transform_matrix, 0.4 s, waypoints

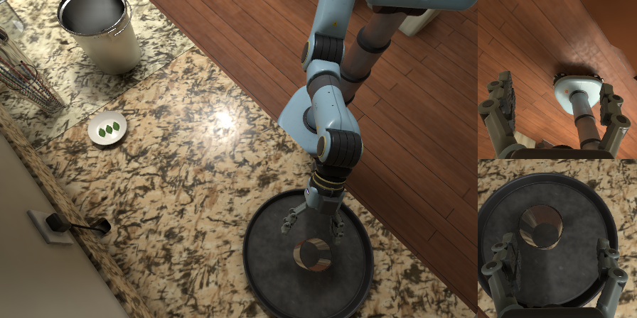R 734 -309 126, 65 -7 -76, -5 -100 4, 96. L 614 242 73, 0 0 -100, 0 -100 0, 104. Camera 787 -495 773, -34 2 -94, -5 100 4
right matrix: 0.758 -0.055 0.650 0.734 -0.016 -0.998 -0.066 -0.309 0.653 0.040 -0.757 0.126; gripper: 0.096
left matrix: 1.000 0.000 -0.002 0.614 0.000 -1.000 -0.001 0.242 -0.002 0.001 -1.000 0.073; gripper: 0.104

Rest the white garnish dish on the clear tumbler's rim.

right matrix: 0.817 -0.027 0.577 0.673 0.092 -0.980 -0.176 -0.401 0.570 0.196 -0.798 0.120; gripper: 0.088
left matrix: 1.000 0.000 0.000 0.614 0.000 -1.000 0.000 0.241 0.000 0.000 -1.000 0.073
